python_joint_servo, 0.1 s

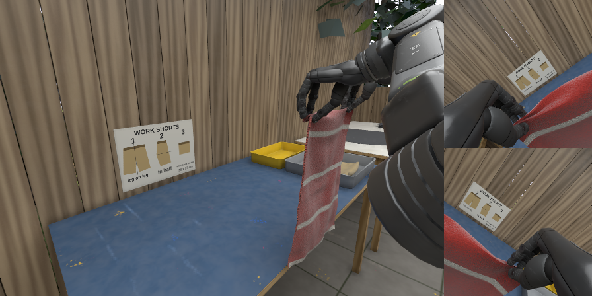R joints 117 32 -59 99 54 -99 54, 555 -129 430, 44 1 -90, 90 0 44, 1, tips 15 35 125, 25 49 125, 3 52 126, -13 47 122, -27 49 109. L joints 127 32 -73 98 61 -91 61, 555 109 429, 45 0 -89, -89 0 -45, 4, tips 15 -29 124, 22 -49 125, 3 -48 126, -13 -47 122, -28 -49 109. Torso joints 197. Base. Camera 315 612 491, 71 -65 -26, -68 -73 -3
right.servo_j([2.048, 0.550, -1.025, 1.730, 0.948, -1.720, 0.951])
right.gripper.move(0.001)
right.move_thumb(0.015, 0.035, 0.125)
right.move_index(0.025, 0.049, 0.125)
right.move_middle(0.003, 0.052, 0.126)
right.move_ring(-0.013, 0.047, 0.122)
right.move_little(-0.027, 0.049, 0.109)
left.servo_j([2.224, 0.561, -1.275, 1.714, 1.072, -1.591, 1.067])
left.gripper.move(0.004)
left.move_thumb(0.015, -0.029, 0.124)
left.move_index(0.022, -0.049, 0.125)
left.move_middle(0.003, -0.048, 0.126)
left.move_ring(-0.013, -0.047, 0.122)
left.move_little(-0.028, -0.049, 0.109)
torso.move(0.197)
base.move(0.000, 0.000, 0.000)

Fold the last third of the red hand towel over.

right.servo_j([2.010, 0.566, -1.030, 1.771, 0.936, -1.715, 0.974])
right.gripper.move(0.000)
right.move_thumb(0.018, 0.064, 0.113)
right.move_index(0.019, 0.034, 0.118)
right.move_middle(0.005, 0.041, 0.121)
right.move_ring(-0.013, 0.046, 0.122)
left.servo_j([2.192, 0.577, -1.281, 1.759, 1.056, -1.588, 1.096])
left.gripper.move(0.001)
left.move_thumb(0.017, -0.053, 0.116)
left.move_index(0.019, -0.034, 0.118)
left.move_middle(0.005, -0.040, 0.121)
